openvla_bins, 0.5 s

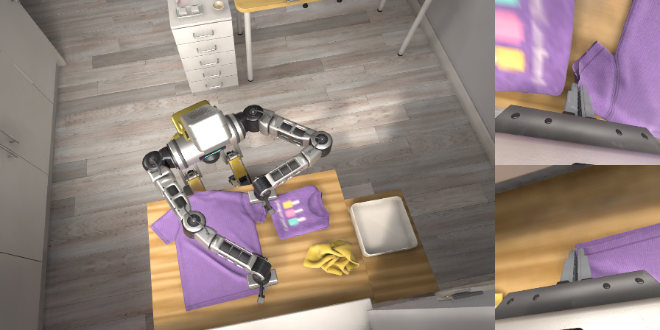R 64 492 1359, 8 61 79, -98 18 -4, 4. L 66 165 1483, 4 40 91, -98 18 -3, 3. Base. Camera 1459, -4 -40 -91

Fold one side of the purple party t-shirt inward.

128 127 126 129 131 126 13 127 126 121 128 128 128 14 128 128 128
